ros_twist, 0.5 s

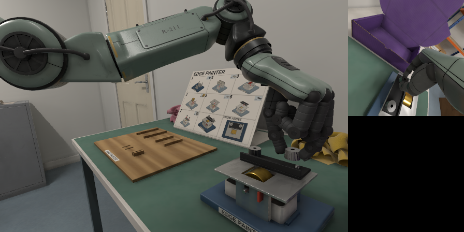R 673 -478 115, -3 2 -100, -15 -99 -1, 7, tips 20 38 148, 21 75 149, 9 53 76, -13 51 67. Camera 310 -566 251, 68 70 -20, 71 -70 -7

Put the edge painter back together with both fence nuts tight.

twist: {linear: {x: -0.001, y: -0.017, z: -0.009}, angular: {x: 0.00, y: 0.00, z: 0.00}}
gripper: {position: 0.000}
thumb: {thumb_x: 0.000, thumb_y: 0.000, thumb_z: 0.000}
index: {index_x: 0.000, index_y: 0.000, index_z: 0.000}
middle: {middle_x: 0.000, middle_y: 0.000, middle_z: 0.000}
ring: {ring_x: 0.000, ring_y: 0.000, ring_z: 0.000}
